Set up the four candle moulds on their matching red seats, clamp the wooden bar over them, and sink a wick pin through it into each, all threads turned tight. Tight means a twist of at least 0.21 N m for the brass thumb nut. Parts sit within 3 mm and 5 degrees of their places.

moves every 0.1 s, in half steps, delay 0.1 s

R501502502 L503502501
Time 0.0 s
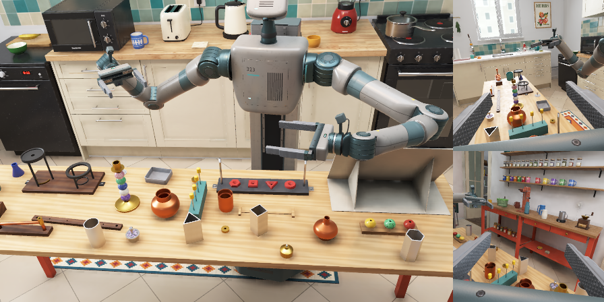C535 R397664588551507414414502449128e397727688 L526675510408507539539493592128e658684531

L503500501498498496500
L502500499495494489500
L500498500491490480500
R503500503 L502498499487486473500
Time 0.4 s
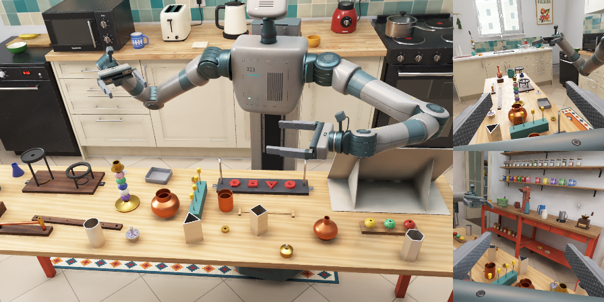C535 R397665588551507414414502449128e397727688 L526675510408513537536493593128e659680531

L501498497483484468500
L503498497482482466500
L504496494483482464500
L506496493483480464500
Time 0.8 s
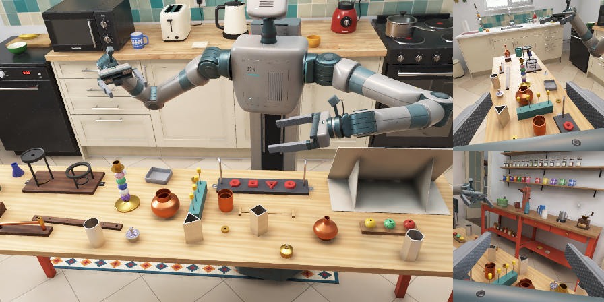C535 R397664588551507414414502449128e397727688 L526674509409532526527496596128e661672531

L506496495482480462500
L506496495482480462500
L506494495482482462500e482416495
L508494494482482462500e475414494
